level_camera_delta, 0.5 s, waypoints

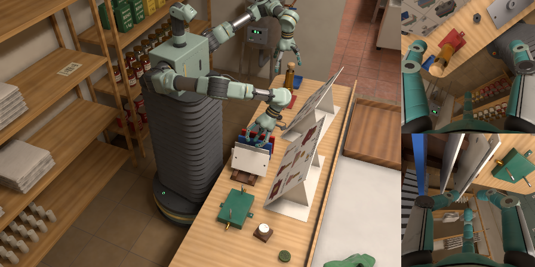R 187 1091 1150, -48 86 -19, -39 -40 -83, 37, tips 0 -26 147, 23 13 146, -23 13 147. L 390 960 1605, 0 100 0, -59 0 -81, 142, tips 0 82 147, 71 -41 147, -71 -41 147. Base. Camera 1278, -4 67 74, 100 5 0

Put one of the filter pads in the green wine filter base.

R499513499498498501491t500505499i494497498m506497499 L500500500500500500500 B500500500
